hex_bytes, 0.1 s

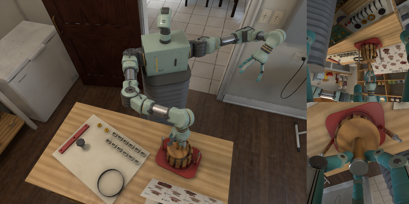R 99 993 452, -1 100 0, -33 0 94, 23, tips 0 -18 146, 18 11 146, -17 10 146. L 539 917 866, -49 82 -31, 81 29 -51, 142, tips 0 82 147, 71 -41 147, -71 -41 147. Base. Camera 1279, -3 81 58, 100 4 0

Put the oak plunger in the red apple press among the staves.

800800800800800800F0E800800800800800800800800800800800800800800800000800800800800800800800800800800800800
